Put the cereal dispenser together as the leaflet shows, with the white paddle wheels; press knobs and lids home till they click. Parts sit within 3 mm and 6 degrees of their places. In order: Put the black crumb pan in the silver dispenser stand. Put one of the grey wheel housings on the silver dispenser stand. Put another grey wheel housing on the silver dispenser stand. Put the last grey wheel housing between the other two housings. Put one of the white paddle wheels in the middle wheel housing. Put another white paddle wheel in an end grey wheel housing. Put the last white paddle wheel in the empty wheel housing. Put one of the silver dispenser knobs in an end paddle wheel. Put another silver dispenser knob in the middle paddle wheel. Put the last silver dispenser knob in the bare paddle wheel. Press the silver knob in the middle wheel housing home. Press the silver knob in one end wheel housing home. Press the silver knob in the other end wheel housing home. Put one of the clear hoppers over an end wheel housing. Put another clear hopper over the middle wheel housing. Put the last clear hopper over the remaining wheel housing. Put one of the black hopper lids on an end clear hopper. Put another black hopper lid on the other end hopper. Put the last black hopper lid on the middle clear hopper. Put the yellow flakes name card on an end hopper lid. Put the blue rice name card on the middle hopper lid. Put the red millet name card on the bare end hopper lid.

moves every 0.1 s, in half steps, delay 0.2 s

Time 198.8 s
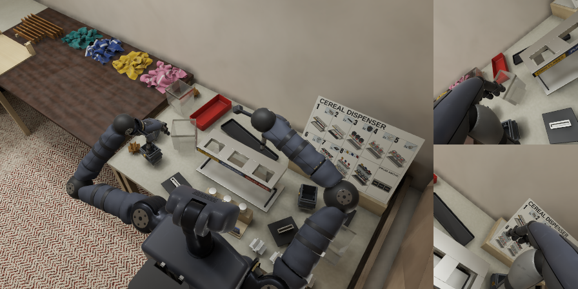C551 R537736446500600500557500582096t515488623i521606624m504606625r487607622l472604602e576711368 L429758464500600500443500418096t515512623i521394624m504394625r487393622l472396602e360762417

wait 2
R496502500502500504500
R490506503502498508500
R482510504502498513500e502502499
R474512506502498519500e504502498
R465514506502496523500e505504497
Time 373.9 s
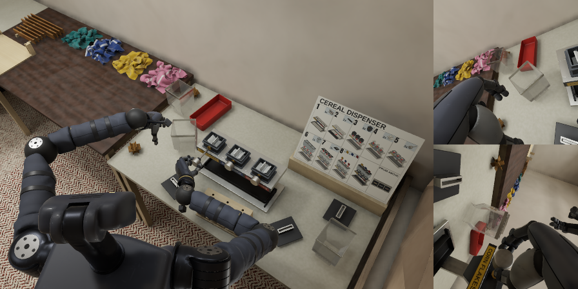C551 R464784454556538574420500560027t516525624i524567625m507568625r490543556l478542551e524766363 L430755473500600501483501401076t515499624i524408626m506407626r490460566l478461559e351703414

hold
R500500502502502500500
R502500504
R504500506
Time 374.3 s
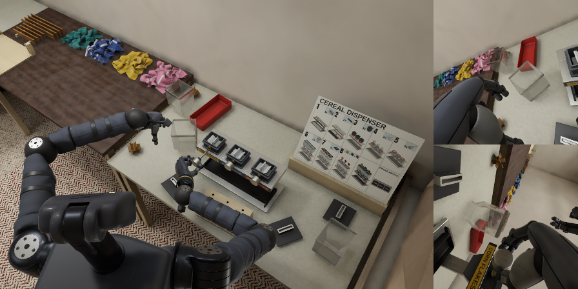C551 R464784455558537573422500562027t516525624i524567625m507568625r490543556l478542551e523766363 L430755473500600501483501401076t515499624i524408626m506407626r490460566l478461559e351703414

R508498508
R508500510
R508500510
R506500508
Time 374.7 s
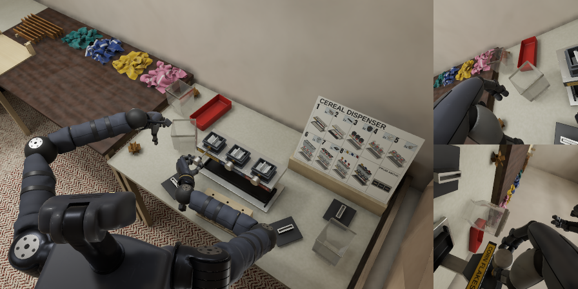C551 R465784457558537573422500562027t516525624i524567625m507568625r490543556l478542551e523766363 L430755473500600501483501401076t515499624i524408626m506407626r490460566l478461559e351703414

R506500508
R508500508
R508498508
R508498508
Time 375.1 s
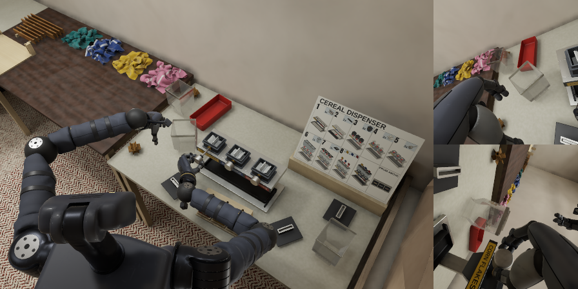C551 R466784459557537573421500562027t516525624i524567625m507568625r490543556l478542551e524765364 L430755473500600501483501401076t515499624i524408626m506407626r490460566l478461559e351703414

R508500508
R506500508
R506498508
R506498508
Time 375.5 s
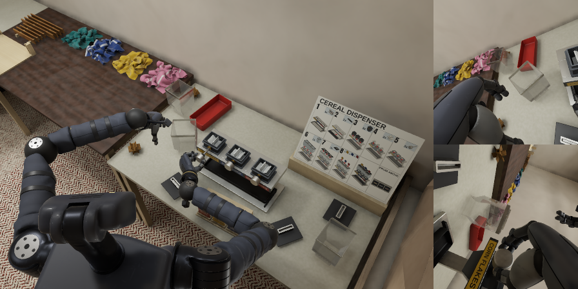C551 R468784460558537573421500562027t516525624i524567625m507568625r490543556l478542551e524764364 L430755473500600501483501401076t515499624i524408626m506407626r490460566l478461559e351703414

R508500508
R508500508
R508500508
R506500508
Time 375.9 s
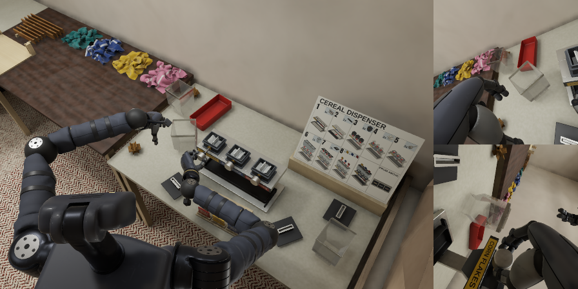C551 R469784462558537573422500562027t516525624i524567625m507568625r490543556l478542551e525764365 L430755473500600501483501401076t515499624i524408626m506407626r490460566l478461559e351703414

R506500508
R506500508
R508500508
R508498508
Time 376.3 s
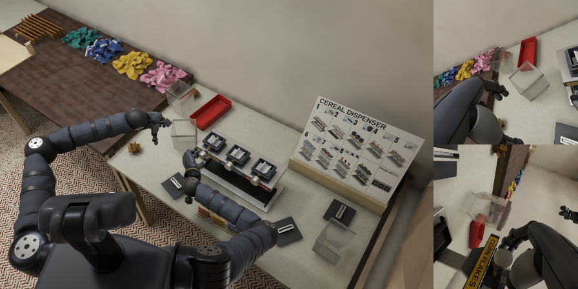C551 R471784464558537573422500562027t516525624i524567625m507568625r490543556l478542551e525763365 L430755473500600501483501401076t515499624i524408626m506407626r490460566l478461559e351703414

R506498508
R506500510
R506500510
R506500508
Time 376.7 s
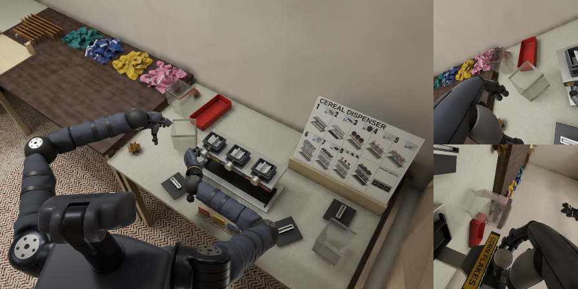C551 R472784466558537573422500562027t516525624i524567625m507568625r490543556l478542551e525763366 L430755473500600501483501401076t515499624i524408626m506407626r490460566l478461559e351703414

R506500506
R504500504
hold
hold
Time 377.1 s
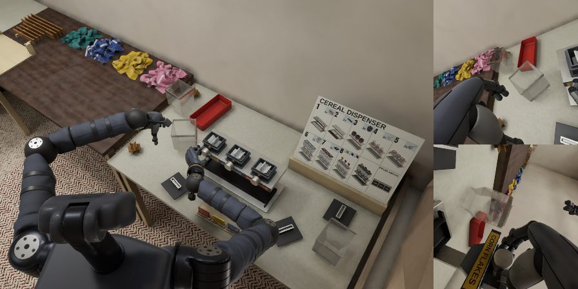C551 R473784468558537573422500562027t516525624i524567625m507568625r490543556l478542551e525762366 L430755473500600501483501401076t515499624i524408626m506407626r490460566l478461559e351703414

hold
R500500500
Rt502521494i498489497m500489496
R500500502t501500500i500499500m500499500
Rt500499500i500501500m500501500
Rt500498500i500503500m500503500
R502500500t500498500i500504500m500504500
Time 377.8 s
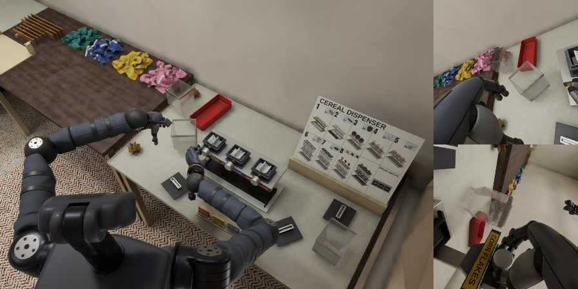C551 R473784468557537573421500562031t516522624i525568625m507568626r490543556l478542551e525762366 L430755473500600501483501401076t515499624i524408626m506407626r490460566l478461559e351703414

R500500498t500493500i500508500m500508500r500499502l500499501
R492500490t499490500i500511500m500510500r500496504l501498505
R483500478t499493500i499508500r500499505l500499503
R477500469r500499503l501498505
